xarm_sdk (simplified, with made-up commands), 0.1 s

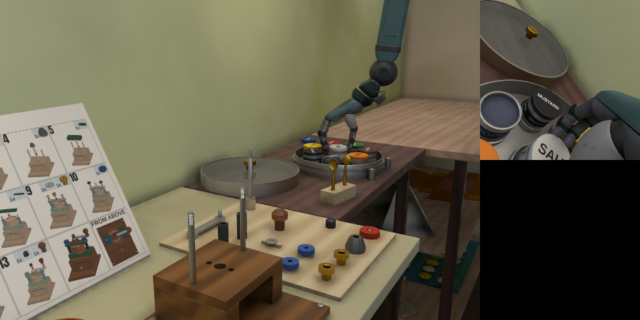R 543 143 928, 0 0 -100, 97 26 0, 44, tips 16 16 124, 23 76 125, 5 75 124. Base. Camera 160 1484 1250, 45 -86 -26, -89 -46 -1
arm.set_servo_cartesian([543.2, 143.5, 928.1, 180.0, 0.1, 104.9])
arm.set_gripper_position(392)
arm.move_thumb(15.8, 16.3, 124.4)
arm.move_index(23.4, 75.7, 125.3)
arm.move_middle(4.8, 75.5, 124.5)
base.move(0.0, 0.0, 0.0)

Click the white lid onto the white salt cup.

arm.set_servo_cartesian([543.0, 143.4, 926.1, 179.9, 0.1, 104.9])
arm.set_gripper_position(260)
arm.move_thumb(18.8, 53.7, 112.8)
arm.move_index(21.7, 56.5, 121.2)
arm.move_middle(5.5, 58.1, 119.1)
base.move(-0.1, 0.0, 0.0)
